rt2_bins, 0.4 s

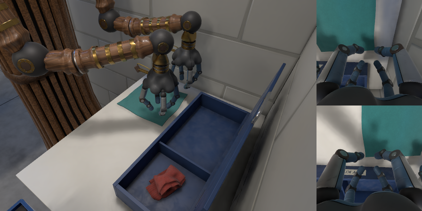R 548 81 98, 0 0 -100, 71 71 0, 49, tips 0 -34 179, 35 0 179, 0 35 179, -34 0 179. L 546 295 97, 1 0 -100, -71 71 0, 50, tips 0 35 179, 35 0 179, 0 -34 179, -35 0 179. Base. Camera 879 -431 667, -40 61 -68, 83 56 1

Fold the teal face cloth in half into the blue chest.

0 130 130 91 128 127 132 190 128 128 128 128 128 128 128 128 128 128 128 128 127 131 92 128 129 133 190 128 128 128 128 128 128 128 128 128 128 128 128 128 128 128
